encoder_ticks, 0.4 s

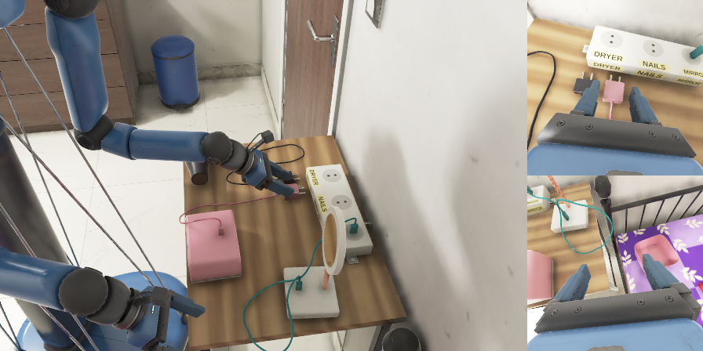R joints 10 -27 131 19 -60 151, 423 -212 97, 72 16 -67, 26 -97 5, 94. L joints -1 -14 111 -21 -52 -152, 511 269 47, 72 27 -64, 35 -94 0, 54. Torso joints 642. Base. Camera 635 -596 907, -15 71 -69, 98 21 0
2161,1741,3540,2262,1363,3770,94,2035,1894,3313,1810,1462,315,54,642,0,0,2048

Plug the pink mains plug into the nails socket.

2161,1741,3540,2262,1363,3770,94,2042,1911,3249,1801,1509,329,54,642,0,0,2048
